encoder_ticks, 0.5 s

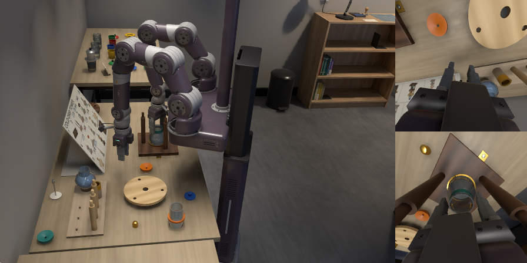R joints -3 33 46 117 2 -17 26, 274 -181 103, 1 -1 -100, -42 -91 0, 68. L joints -14 27 48 100 2 4 -170, 343 115 124, 1 0 -100, 5 100 0, 34. Torso joints 745. Base. Camera -187 1406 1103, 13 -84 -52, -98 -19 6
2017,2428,2567,3376,2068,1858,2342,68,1883,2358,2596,3189,2067,2092,114,34,745,0,0,2048

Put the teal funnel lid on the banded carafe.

2017,2354,2542,3436,2072,1897,2339,68,1883,2357,2597,3190,2068,2091,114,34,745,0,0,2048
